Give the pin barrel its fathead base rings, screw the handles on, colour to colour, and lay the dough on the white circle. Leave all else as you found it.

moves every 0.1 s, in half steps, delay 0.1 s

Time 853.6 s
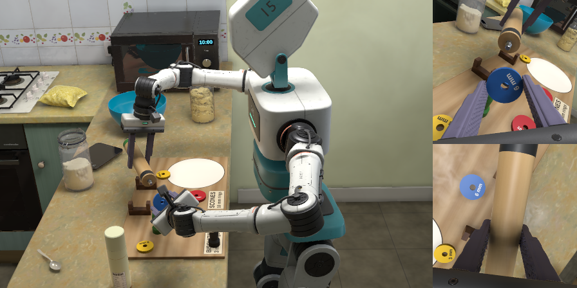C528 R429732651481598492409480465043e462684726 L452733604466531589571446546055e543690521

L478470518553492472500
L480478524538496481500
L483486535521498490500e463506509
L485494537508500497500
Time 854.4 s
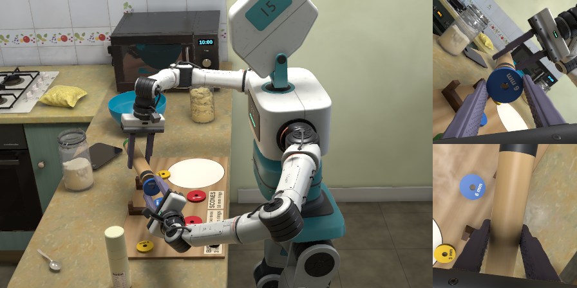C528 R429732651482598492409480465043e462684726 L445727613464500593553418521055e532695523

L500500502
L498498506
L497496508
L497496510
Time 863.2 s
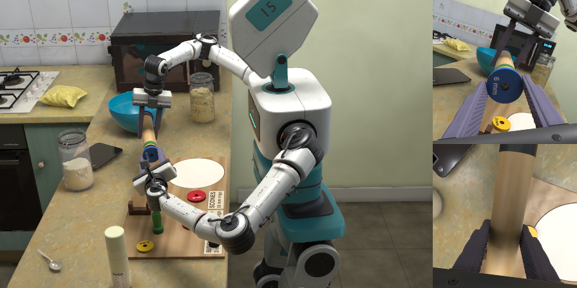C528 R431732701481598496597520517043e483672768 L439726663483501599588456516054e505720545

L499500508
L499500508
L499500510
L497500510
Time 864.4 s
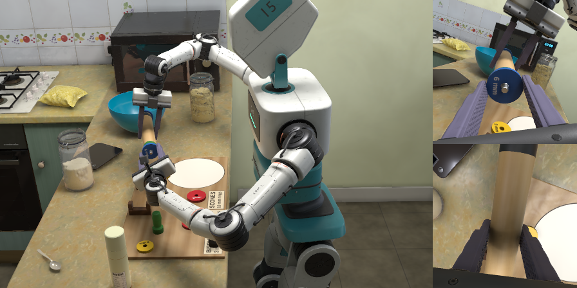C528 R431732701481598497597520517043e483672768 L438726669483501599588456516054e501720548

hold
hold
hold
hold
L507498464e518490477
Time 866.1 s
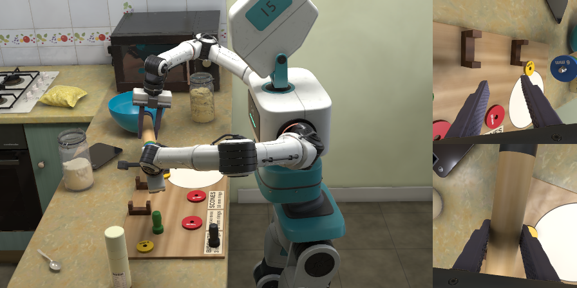C528 R431732701481598496597520517043e483672767 L443735632488574566474433570050e507663542

L507516444458436450500e487458539
L507514444458432456500e485466539
L509512445455430462500e479478538
L509510445454428470500e475488538
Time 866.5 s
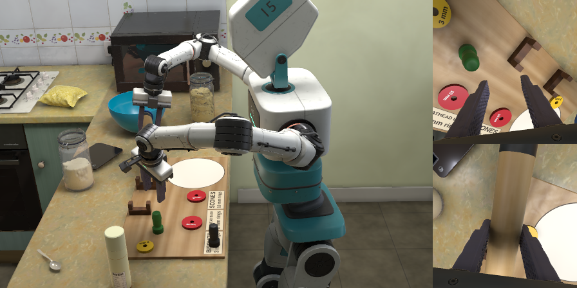C528 R431732701481598496597520517043e483672767 L445739619494594534424473559050e505653550

L509512447456428478500e471496536
L507520458465444485500e474506528
L504526472477462492500e478504524
L503520486488480497500e487500517
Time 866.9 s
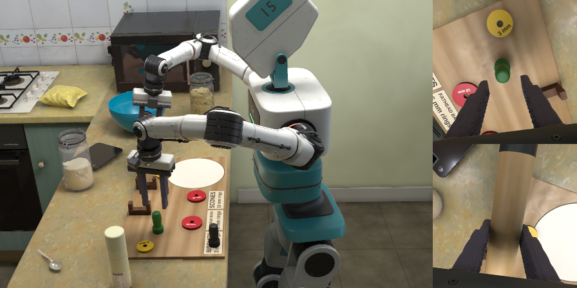C528 R431732701481598496597520517043e483672767 L446742609500600504402499522050e500652557

L502506498496494500500e495498508
hold
L500500500
L500504500
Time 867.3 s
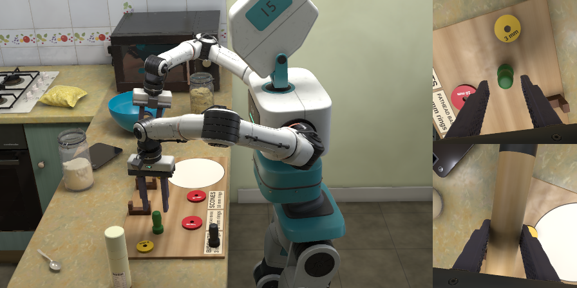C528 R431732701481598496597520517043e483672767 L447744608500600500401500516050e498652559

L500524502e490520495
L502544502e485536491
L502550502e484534495
L500546502500500500460
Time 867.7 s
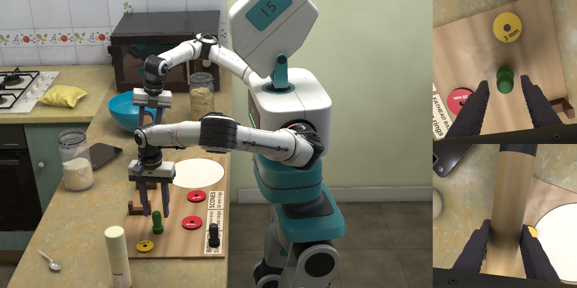C528 R431732701481598496597520517043e483672768 L447751608500600500401500516050e496656558

L500528500500500500460
L500508500500500502460
hold
L500498500500500500469
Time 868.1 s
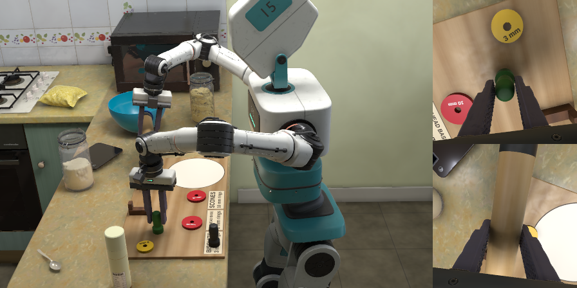C528 R431732701481598496597520517043e483672767 L447755609500600500401500517028e494660558

hold
L500494500
R500496496500500504500 L502466500502498500500
R499496492499498510500 L502440504506490502500
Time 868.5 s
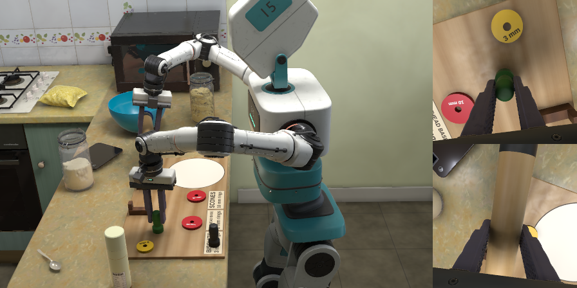C528 R431732701481598496597520517043e483672767 L447754609500600500401500516027e495659558

R499496490497496514500 L503444516522464506500
R499496490497494514500 L504464528538438507500
R497496486497494516500 L505478533548428502500
R495496484497494518500 L505484533552426496500
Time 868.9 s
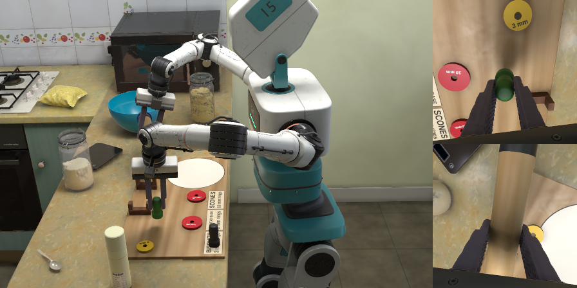C528 R430731699471595494593530520043e484673769 L447744613493598519402496483027e502657551

R495496484494492522500 L505484533555428491500
R495496484494492524500 L505484533555432487500
R498496482494492524500 L505482533558436479500e546520458
R498496480494492522500 L505482531560438475500e542502473
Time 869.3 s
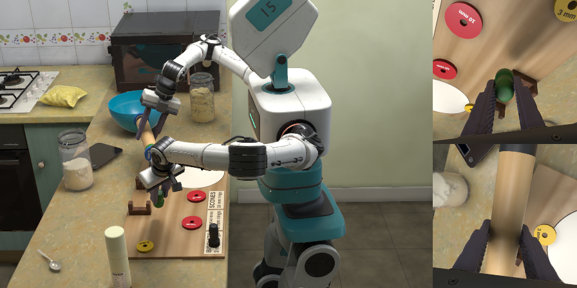C528 R429731695456589488586546523043e486675772 L448740620481584551425521437027e513663538

R498496482492492521500 L504480528563442469500e536512475
R497496484492492519500 L506478529563448465500e531542468
R497494484494494520500 L506478529565454461500e529564464
R499496484495494518500 L508478529568460458500e529582464
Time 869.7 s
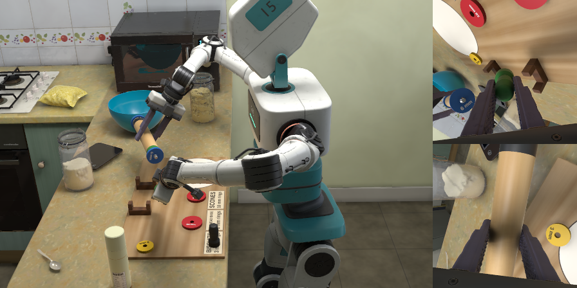C528 R429731691443580481576560525043e489677775 L449736627472559575465567434027e521667531

R499496488495496514500 L508476527568466454500
R499496492495496512500 L508474525568470452500
R499496492497496510500 L508474525570478450500e515582487
R501496494498498506500e502500502 L506476523570484452500e504574494
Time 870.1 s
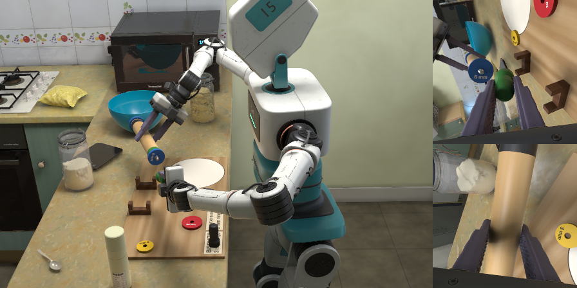C528 R428730688436573476568569525043e490680777 L451731633466527590509596474027e526685525

Re500494500 L502478524558490459500e494562503
L497484530543496467500e483550511
L493492538524498482500e475536514
R500498500500500502500 L489498539508498495500e471522516
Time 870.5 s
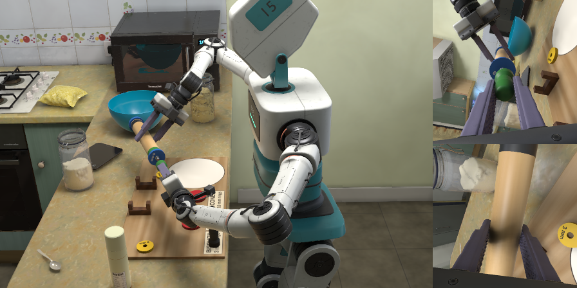C528 R428730687435571475567570525043e491680777 L451727639465501594537592513027e525698526

L494500526
R502498500 L497500508500500500500
hold
hold
hold
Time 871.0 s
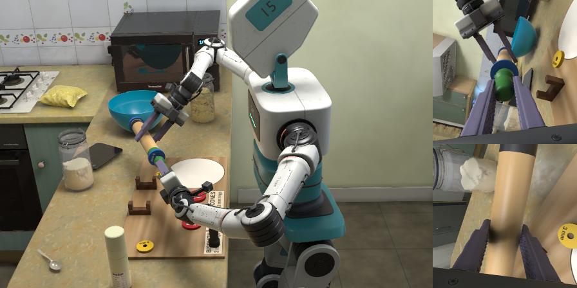C528 R428730687434571475566570525043e491680777 L449727643464500593537592515027e521701528

L498500504
L495498508
L495498510
L495498508
L495500508
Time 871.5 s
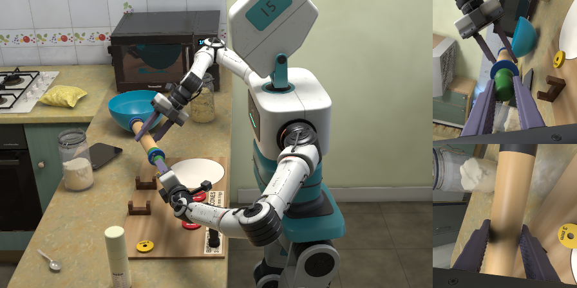C528 R428730687434571475566570525043e491680777 L448727644464500593537592514027e520702529

L497500510
L497500512
L497500510
L498500506
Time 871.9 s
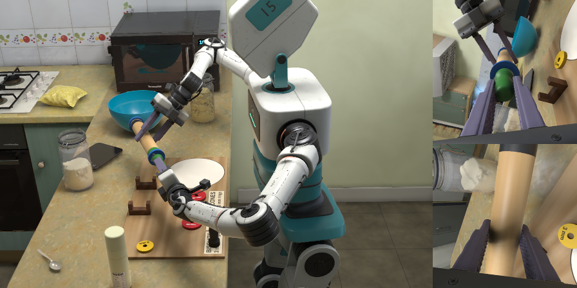C528 R428730687434571475566570525043e491680777 L447727647464500593537592514027e518702530

hold
hold
R502498498501500494500 L500500502482500545500
R504498498503500490500 L498500502466500591500
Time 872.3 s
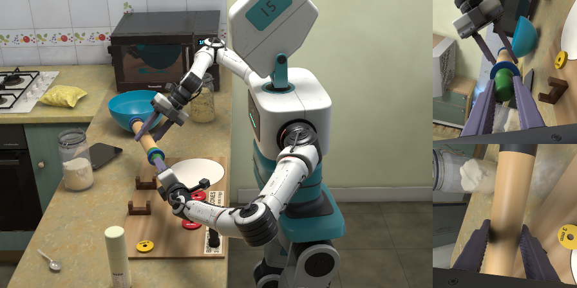C528 R428730688434571475566570525043e491680777 L447727647464500593537592514027e518703530

R504498496505500488500 L498500502461500609500
R504500496505500486500 L498500500459500611500
R504500496503498482500 L500498502459500611500
R506498497505498482500 L500498502459500611500
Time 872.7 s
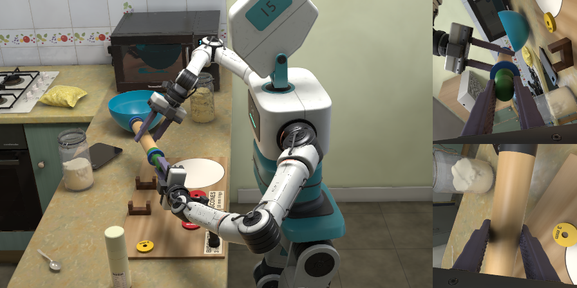C528 R428731688441578478573563528043e488678775 L447727647465499594464592487027e520709530

R506498497505498482500 L500498502459500611500
R506498497506498480500 L500498502459500611500
R506500499506498478500 L502498502459500609500
R506500499508498479500 L502500502459500609500
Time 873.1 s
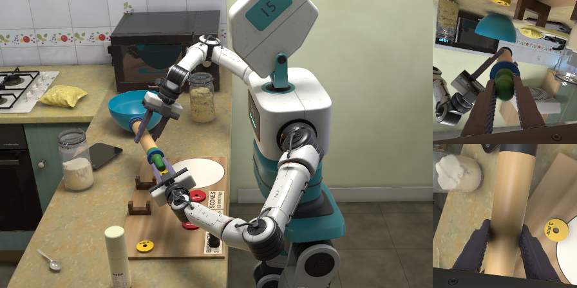C528 R429731688452586482581551530043e485675771 L447726647465499594410527466027e522714531

R506498499508500479500 L502500502459500611500
R506498499508500479500e480482470 L500500502459500611500
R506498499508500479500 L500500502459500611500
R506498499508500477500 L500500504459500609500
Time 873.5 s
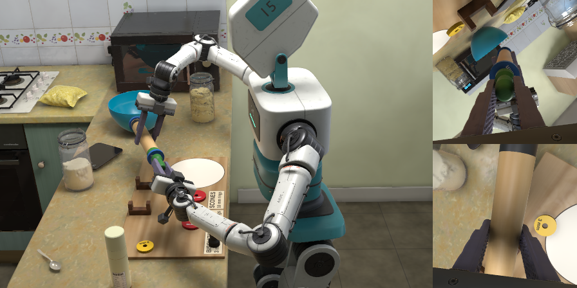C528 R430731688468594488588535533043e481672766 L447726647465500594424442471027e525721532

R506498499508498477500 L502500504459500609500
R506498497508498477500 L502500502459500611500
R508498499508500479500 L502502502459502611500
R506498499508500479500 L500502502459502609500
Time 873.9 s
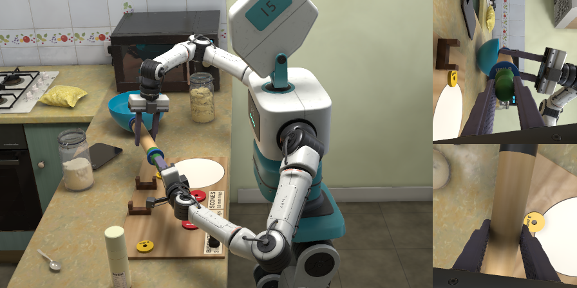C528 R430732689485599494592516535043e476671759 L447726647464500593494400498027e527727534

R506498499508500479500 L500502504459500609500
R506498499508498479500 L500502504459500611500
R506496499508500481500 L502502504459500611500
R506496499507500483500 L500502502459500609500
